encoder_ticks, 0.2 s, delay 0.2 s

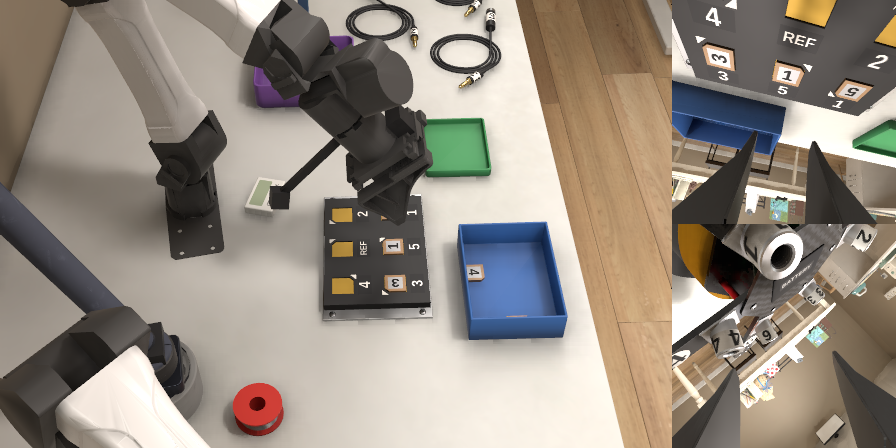R joints -53 -34 145 40 28 -23, 275 -350 123, 84 34 -42, -8 85 53, 75. L joints 35 -20 135 30 104 22, 309 156 82, 60 -12 -79, 15 99 -3, 42. Camera 131 -605 877, 9 68 -73, 98 -18 -4
1443,1663,3700,2504,2371,1790,75,2449,1825,3580,2385,3235,2304,42

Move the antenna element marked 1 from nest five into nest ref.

1443,1663,3700,2504,2371,1790,75,2461,1873,3574,2376,3229,2325,39
